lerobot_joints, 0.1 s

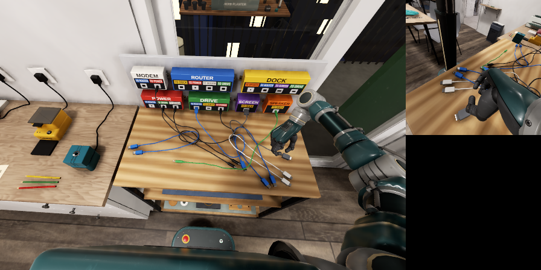R joints 47 46 -54 62 96 -108 -92, 436 -308 56, -39 -16 -91, -38 92 0, 8, tips 18 30 106, 18 63 107, 7 44 74, -10 40 66, -22 39 60. Torso joints 758. Base. Head 3 57. Camera 123 -1 665, 54 3 -84, 5 -100 0
{"j1.pos": 47.2, "j2.pos": 46.0, "j3.pos": -54.1, "j4.pos": 62.4, "j5.pos": 96.0, "j6.pos": -108.2, "j7.pos": -92.1, "grip.pos": 9, "thumb_x.pos": 17.8, "thumb_y.pos": 30.3, "thumb_z.pos": 106.2, "index_x.pos": 18.1, "index_y.pos": 63.5, "index_z.pos": 107.3, "middle_x.pos": 6.5, "middle_y.pos": 43.6, "middle_z.pos": 74.1, "ring_x.pos": -9.9, "ring_y.pos": 40.4, "ring_z.pos": 66.2, "little_x.pos": -21.6, "little_y.pos": 38.8, "little_z.pos": 59.9, "t1.pos": 757.8, "forward.pos": 0.0, "left.pos": 0.0, "turn_left.pos": 0.0, "pan.pos": 2.9, "tilt.pos": 57.3}

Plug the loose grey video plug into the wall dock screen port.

{"j1.pos": 51.8, "j2.pos": 44.1, "j3.pos": -62.0, "j4.pos": 60.2, "j5.pos": 95.6, "j6.pos": -109.4, "j7.pos": -99.3, "grip.pos": 8, "thumb_x.pos": 17.9, "thumb_y.pos": 30.1, "thumb_z.pos": 106.3, "index_x.pos": 18.1, "index_y.pos": 63.6, "index_z.pos": 107.4, "middle_x.pos": 6.5, "middle_y.pos": 43.7, "middle_z.pos": 73.6, "ring_x.pos": -9.9, "ring_y.pos": 40.4, "ring_z.pos": 66.3, "little_x.pos": -20.8, "little_y.pos": 39.1, "little_z.pos": 59.4, "t1.pos": 758.2, "forward.pos": 0.0, "left.pos": 0.0, "turn_left.pos": 0.0, "pan.pos": 2.8, "tilt.pos": 57.3}
